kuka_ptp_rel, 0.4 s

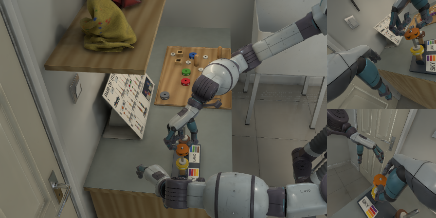R joints 67 6 -62 90 34 -60 47, 684 317 186, -5 39 -92, 87 47 16, 24, tips 25 27 134, 25 88 136, 9 56 79. L joints 65 64 -55 74 118 -48 -61, 766 486 149, 18 -18 -97, -67 70 -26, 119, tips 22 14 152, 30 -130 154, 6 -130 154. Torso joints 526. Base. Camera 598 1230 1225, 12 -73 -67, -99 -13 -4

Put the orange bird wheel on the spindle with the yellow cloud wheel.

R: PTP_REL {A1 -2.54, A2 0.10, A3 -1.30, A4 -2.66, A5 -1.63, A6 4.11, A7 -0.91}
R: GRIP(9.4)
L: PTP_REL {A1 -0.06, A2 -0.03, A3 -0.02, A4 -0.05, A5 0.02, A6 0.01, A7 -0.04}
